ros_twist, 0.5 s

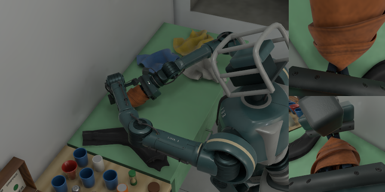R 568 -53 839, 61 61 -51, 77 -60 21, 21. L 603 -20 805, 11 -23 -97, -70 68 -24, 5. Base. Camera -221 1115 2174, 38 -62 -68, -89 -46 -8

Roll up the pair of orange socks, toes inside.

right_twist: {linear: {x: 0.009, y: 0.008, z: -0.006}, angular: {x: 0.00, y: 0.00, z: 0.00}}
right_gripper: {position: 0.024}
left_twist: {linear: {x: 0.000, y: 0.001, z: 0.000}, angular: {x: 0.00, y: 0.00, z: 0.00}}
left_gripper: {position: 0.006}
cmd_vel: {linear: {x: 0.000, y: 0.000}, angular: {z: 0.000}}
